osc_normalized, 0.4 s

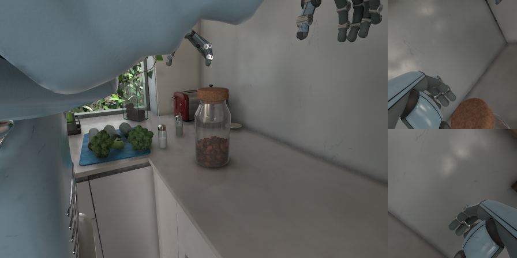R 547 -49 426, 0 0 -100, 100 0 0, 108, tips 16 23 126, 25 155 127, 7 155 127, -11 156 122, -28 156 103. L 470 371 376, -4 -4 -100, -91 42 2, 108, tips 16 -23 126, 25 -155 127, 6 -156 127, -12 -156 123, -28 -156 103. Camera 134 -313 380, 44 85 -31, 89 -46 -1

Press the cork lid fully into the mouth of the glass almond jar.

done
